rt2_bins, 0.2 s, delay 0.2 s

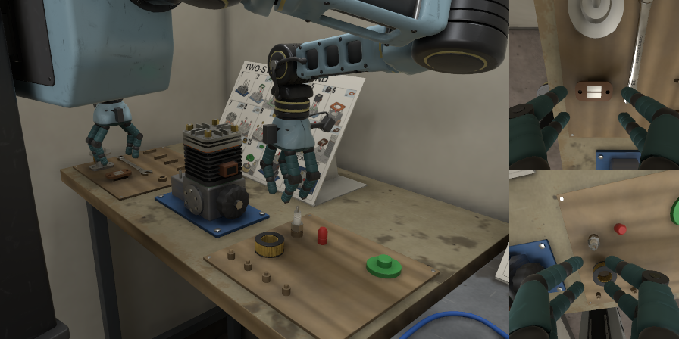R 357 -147 99, -3 1 -100, -37 -93 0, 25, tips 19 -21 131, 19 21 131, -19 21 131, -19 -21 131. L 359 360 63, 0 0 -100, 98 -21 0, 64, tips 18 40 131, 19 -40 131, -19 -40 131, -19 40 131. Base. Camera -278 -561 412, 74 57 -34, 61 -79 0

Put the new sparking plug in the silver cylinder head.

0 129 127 122 131 133 128 197 128 128 128 128 128 128 128 128 128 128 128 128 128 128 128 128 128 128 109 128 128 128 128 128 128 128 128 128 128 128 128 128 128 128
